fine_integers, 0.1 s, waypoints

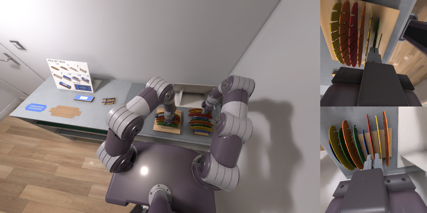R 501 -283 113, -1 0 -100, 100 0 -1, 10. L 368 0 91, 0 0 -100, -100 1 0, 1. Base. Camera 13 9 873, 54 8 -84, 15 -99 0
50107,-28269,11331,-22145,-22137,77,1000,36834,29,9059,-22050,22331,59,110,0,0,0

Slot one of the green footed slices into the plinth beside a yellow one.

50082,-28245,11359,-22294,-22167,-26,1000,36833,17,8346,-22123,22280,98,20,1,24,1
